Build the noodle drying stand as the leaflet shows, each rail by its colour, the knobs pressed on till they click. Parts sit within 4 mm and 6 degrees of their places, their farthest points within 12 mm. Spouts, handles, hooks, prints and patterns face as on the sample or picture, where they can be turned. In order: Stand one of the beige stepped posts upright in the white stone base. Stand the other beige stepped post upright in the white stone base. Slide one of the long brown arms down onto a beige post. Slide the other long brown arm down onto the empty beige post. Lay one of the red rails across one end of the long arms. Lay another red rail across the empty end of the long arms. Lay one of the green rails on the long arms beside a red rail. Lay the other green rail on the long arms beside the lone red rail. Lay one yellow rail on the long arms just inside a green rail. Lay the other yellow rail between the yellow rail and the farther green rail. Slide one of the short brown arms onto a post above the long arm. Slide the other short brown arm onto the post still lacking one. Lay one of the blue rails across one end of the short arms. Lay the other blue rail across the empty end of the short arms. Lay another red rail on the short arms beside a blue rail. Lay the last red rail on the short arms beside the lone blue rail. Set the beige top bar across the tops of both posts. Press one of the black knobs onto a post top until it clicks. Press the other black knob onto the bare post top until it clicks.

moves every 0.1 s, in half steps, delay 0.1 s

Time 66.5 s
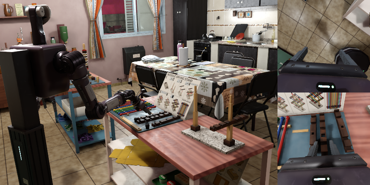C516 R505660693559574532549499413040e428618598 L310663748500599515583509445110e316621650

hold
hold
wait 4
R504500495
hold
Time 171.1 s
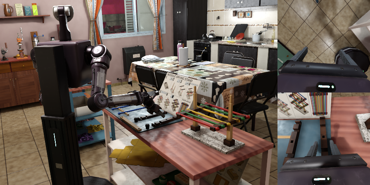C516 R527660676556574537556500417042e434604593 L304663776496599515593509465110e333621682

hold
R498514499
R498530499
R498540499
R498542499
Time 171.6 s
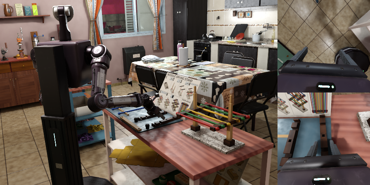C516 R527665676556574537556500417042e434604594 L304663776496599515593509465110e333621682

R498536499
R498526499
R498514499
hold
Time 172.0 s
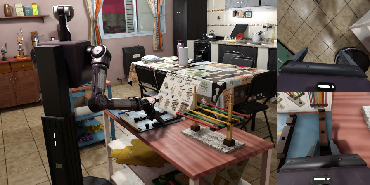C516 R527672677556574537556500417042e434606595 L304663776496599515593509465110e333621682

hold
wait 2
R501498498499500502460
R501498498499500502460
R498498499500500500460
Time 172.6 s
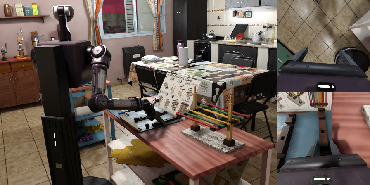C516 R527672677555575537556500417042e434606596 L304663776496599515593509465110e333621682

R498500499
R498500499500500500461
hold
hold
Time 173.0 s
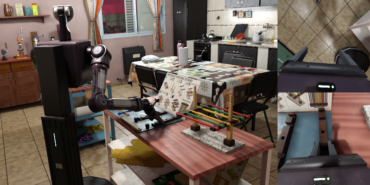C516 R527672677555575537556500417027e434606596 L304663776496599515593509465110e333621682

hold
R500490497
R501474498
R506450499501502498500e504490488
R512426497500502493500e505488484
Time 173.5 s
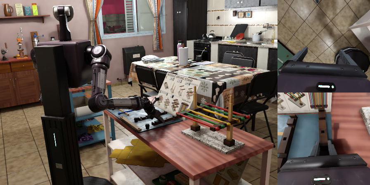C516 R527668676555575537556500417027e434605595 L304663776496599515593509465110e333621682

R522418494498504486500
R531424491494508481500
R538430488494510478500
R541434485493510480500
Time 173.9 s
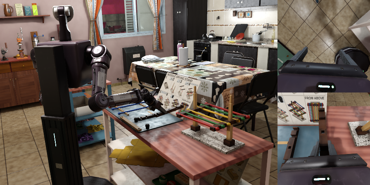C516 R533652675565569532551491415027e435603592 L304663776496599515593509465110e333621682

R543438482493512480500
R544440480491514481500
R546434477490514483500e545494496
R552428473487516483500e555490496
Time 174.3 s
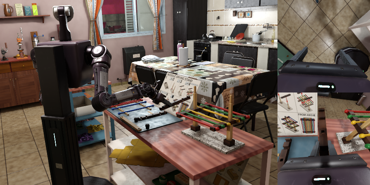C516 R542638671577561521541479411027e440603592 L304663776496599515593509465110e333621682

R556422467485516487500e562490500
R559416464485518489500e564488504
R559416459486518492500e560490509
R557416455486518495500e554496517
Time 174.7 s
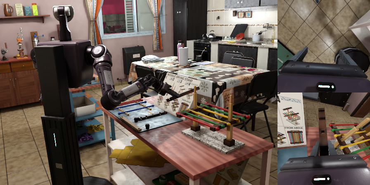C516 R555621664584555504527466410027e452601592 L304663776496599515593509465110e333621682

R555418451486516499500e543508526
R554420446487516501500e537516537
R555426441489514502500e532522548
R555432438492510504500e529524556
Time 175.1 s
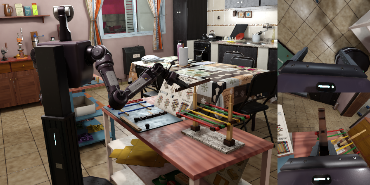C516 R568603653583555488516457411027e461603598 L304663776496599515593509465110e333621682

R554442436494506505500
R551454433495504506500
R548464431498502506500
R546470430501500508500
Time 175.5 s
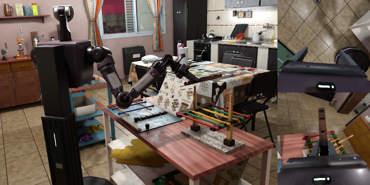C516 R582591637579559482515454413027e470609617 L305663776496599515593509465110e333621682

R544476426503498510500
R544480423503496510500
R541486421506496512500
R538490421508494513500
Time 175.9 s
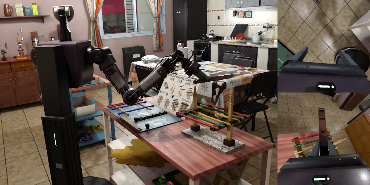C516 R591588622574565486521457412027e478608628 L305663776496599515593509465110e333621682

R534494423509492511500
R527496426511492513500
R523498430512490511500
R519500437511490508500
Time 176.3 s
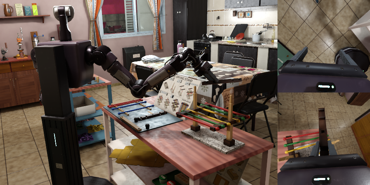C516 R599587605568574496531467411027e491598634 L305663776496599515593509465110e333621682

R514502443512490507500
R512504447514490508500
R508506449514490505500
R505506452514490505500
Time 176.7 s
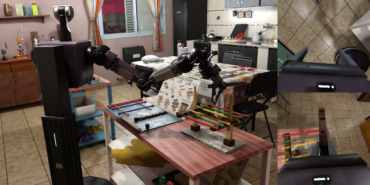C516 R603589593562577510540479411027e500587631 L305663776496599515593509465110e333621682

R505508456514490505500
R503508462515488503500
R500508470516488502500
R499510474514490501500
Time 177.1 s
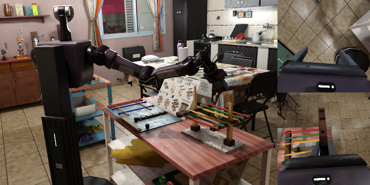C516 R604592584558577525549491413027e504576623 L305663776496599515593509465110e333621683

R496512478512492501500
R496510482509494501500
R497506490507496500500
R496502495506498499500
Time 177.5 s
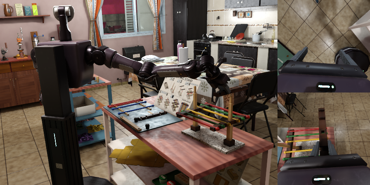C516 R604595580556575535554499416027e504569616 L305663776496599515593509465110e333621683

hold
R497498498
hold
hold
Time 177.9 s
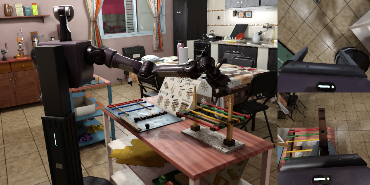C516 R605595580556575537555500416027e504568615 L305663776496599515593509465110e333621683

hold
hold
hold
R496498499
R494498498
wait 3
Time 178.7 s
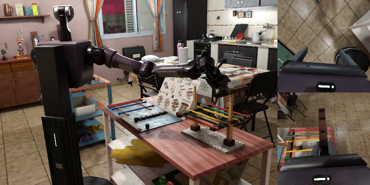C516 R604595579556575536555500416027e504568615 L305663776496599515593509465110e333621683

R494506501
R494514501
R497518500
R497518500
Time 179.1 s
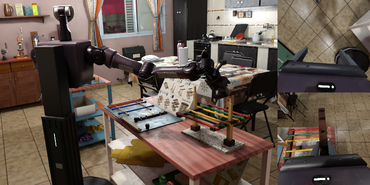C516 R604598580556575536555500416027e504569615 L305663776496599515593509465110e333621683

R496524499
R497528498
R497530498
R497528500
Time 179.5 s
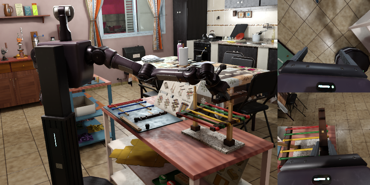C516 R604604580556575537555500416027e503571615 L305663776496599515593509465110e333621683

R497524500
R496516499
R496508499
hold
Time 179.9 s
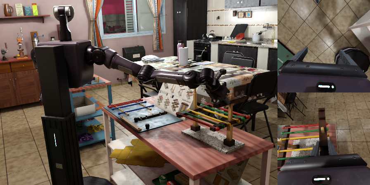C516 R604609580556575536555500416027e502573615 L305663776496599515593509465110e333621683

hold
R498498499500500500515
hold
hold
R496498499
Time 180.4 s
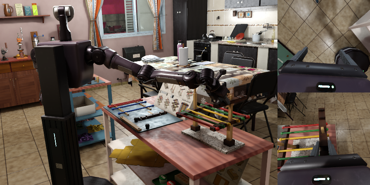C516 R604609580556574536555500416027e502573615 L304663776496599515593509465110e333621683

hold
hold
R497488500
R497474500
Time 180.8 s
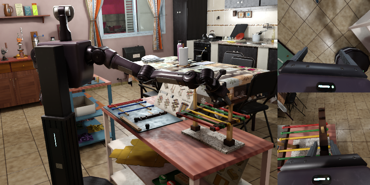C516 R604609580556575536555500416042e502573615 L305663776496599515593509465110e333621683

R497462500
R496456502
R499458509497502500500
R501466523492504501500
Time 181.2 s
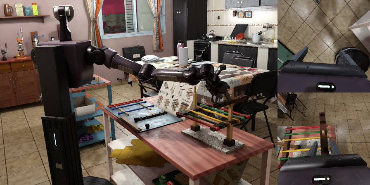C516 R604602580556575536555500416042e503571616 L305663776496599515593509465110e333621683

R501480536490506500500
R504490542490508500500
R502498551488508499500
R501502560488508499500
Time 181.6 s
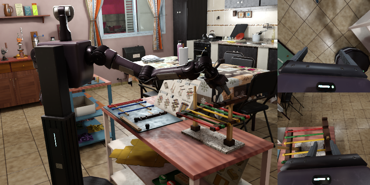C516 R605597587557577528551494414042e504576623 L305663776496599515593509465110e333621683

R497506572490508497500
R494508580490508497500
R489510586490508497500
R484510593491508496500
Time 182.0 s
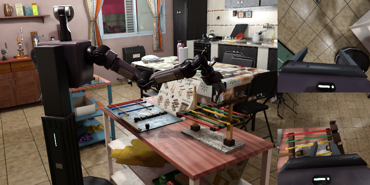C516 R605599603559579517545485412042e500588634 L305663776496599515593509465110e333621682

R479514596492506494500
R474518597492506494500
R468520595494504495500
R463522595496504495500
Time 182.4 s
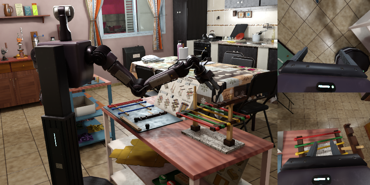C516 R601602625563577507539477411042e489600642 L304663776496599515593509465110e333621682

R459524594496504495500
R453526592498502496500
R448530588501500496500
R444534583
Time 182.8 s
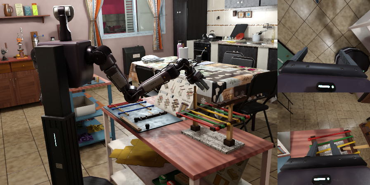C516 R592608646566575503535473410042e477610641 L304663776496599515593509465110e333621682

R439536580501500498500
R436540574504500498500
R433542572506498499500
R429544570504496501500
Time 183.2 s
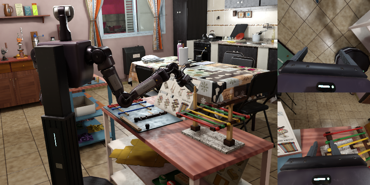C516 R577618666567574504535474410042e463616634 L304663776496599515593509465110e333621682

R427546566506496502500
R426548565509496501500
R424548561509496501500
R422548557508496503500
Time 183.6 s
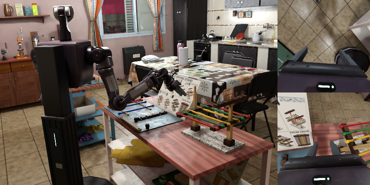C516 R561629682567574510537479410042e454618625 L304663776496599515593509465110e333621682

R420548555508496503500
R418550554509494504500
R418550552511494505500
R415550549511494505500
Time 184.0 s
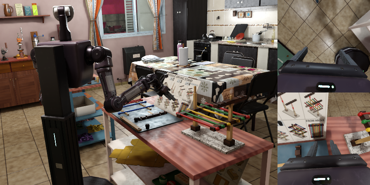C516 R546638693565575516540484410042e451617619 L304663776496599515593509465110e333621682

R414552546512492504500
R414552544512492504500e483494480
R417550539511494505500e487494483
R426546533509494504500e489498492
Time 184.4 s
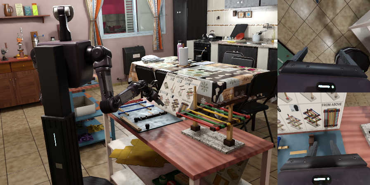C516 R527650703561575526545494411042e446615614 L304663776496599515593509465110e333621682

R440538528508496503500e488502499
R458526517503498502500
R474516508502498501500
R485508504502498501500
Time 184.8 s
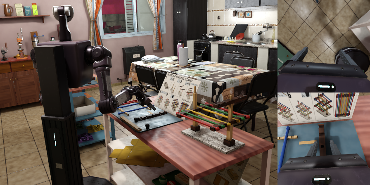C516 R513659710558575531548499412042e444615612 L304663776496599515593509465110e333621682

R492504501
hold
hold
hold
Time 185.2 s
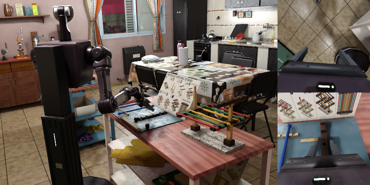C516 R511660710558575532548500413042e444615612 L304663776496599515593509465110e333621682

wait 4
R503500500
hold
hold
hold
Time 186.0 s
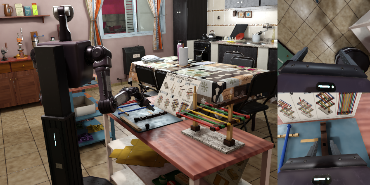C516 R512660711558575532548500413042e444615612 L304663776496599515593509465110e333621682

R500514497
R502530497
R502540497
R501542498
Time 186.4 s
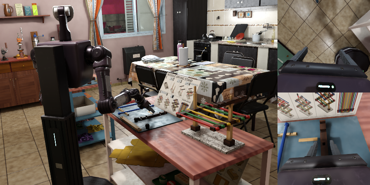C516 R512666710558575532549500413042e442616613 L304663776496599515593509465110e333621682

R498536499
R498526499
R498514499
hold
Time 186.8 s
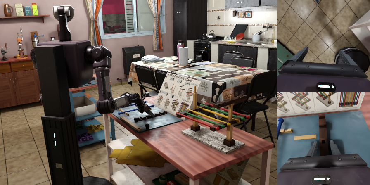C516 R512672710558575532548500413042e441616614 L304663776496599515593509465110e333621682

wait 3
R500498497500500500460
R500498497500500500460
R501500498500500500460
R501500498
R501498498500500500472
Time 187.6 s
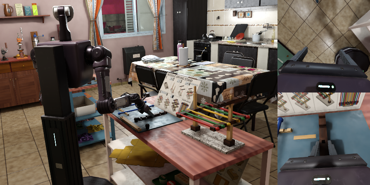C516 R512672710558575532549500413028e441616614 L304663776496599515593509465110e333621682

hold
R500490497
R498474499
R502450497500502500500
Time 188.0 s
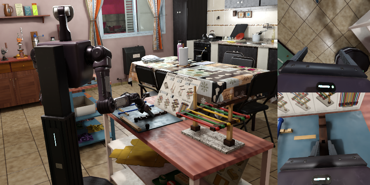C516 R512670710558575532548500413028e442616614 L304663776496599515593509465110e333621682

R509426491498502499500
R522410484497502498500
R536406474494504498500
R549412467491504499500
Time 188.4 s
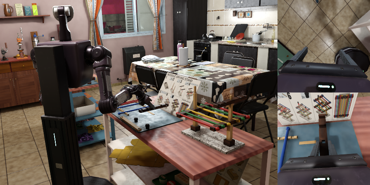C516 R516651707559576529547497412028e446615612 L304663776496599515593509465110e333621682

R558418461491504496500
R565422456491506496500
R570426452491506496500
R572434449492504494500
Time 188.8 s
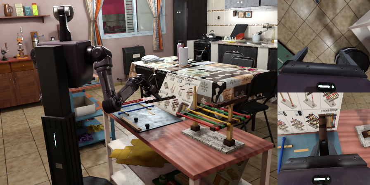C516 R529636699561576522544490411028e450614612 L304663776496599515593509465110e333621682

R572438446493502492500
R570442445493502492500
R568446443496502492500
R567450442496502492500
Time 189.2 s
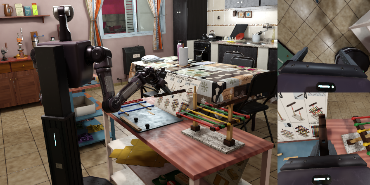C516 R545623687565574517542483411028e448618621 L304663776496599515593509465110e333621682

R562452442496502492500
R561450440
R556454440499500494500
R552456439
